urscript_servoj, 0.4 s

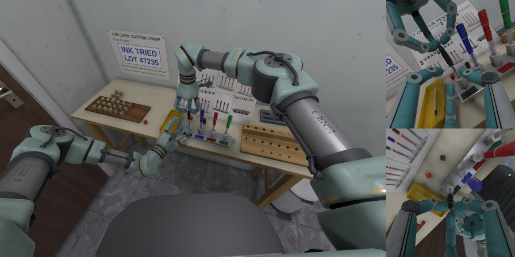R joints 95 3 -103 55 -109 99 31, 609 -8 142, 0 0 -100, -98 19 0, 13, tips 0 -15 132, 13 7 132, -12 8 132. L joints 72 28 -125 102 -33 -74 -117, 575 22 83, 82 -57 0, -57 -82 0, 36, tips 0 26 147, 22 -13 147, -22 -13 147. Torso joints 362. Base. Camera 106 -3 594, 66 -3 -75, -5 -100 0
servoj([1.6617, 0.0455, -1.8023, 0.9534, -1.8962, 1.7290, 0.5473]) # right
rq_move(232) # right
set_thumb([0.000, -0.015, 0.132]) # right
set_index([0.013, 0.007, 0.132]) # right
set_middle([-0.012, 0.008, 0.132]) # right
servoj([1.2498, 0.4951, -2.1903, 1.7863, -0.5790, -1.2975, -2.0389]) # left
rq_move(191) # left
set_thumb([0.000, 0.026, 0.147]) # left
set_index([0.022, -0.013, 0.147]) # left
set_middle([-0.022, -0.013, 0.147]) # left
set_torso([0.362])
set_base([0.000, 0.000, 0.0000])

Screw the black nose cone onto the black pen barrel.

servoj([1.6911, 0.0373, -1.8728, 0.9545, -1.8111, 1.6796, -0.5758]) # right
set_thumb([0.000, -0.014, 0.132]) # right
set_index([0.013, 0.006, 0.132]) # right
set_thumb([0.000, 0.025, 0.147]) # left
set_base([0.000, 0.000, 0.0003])
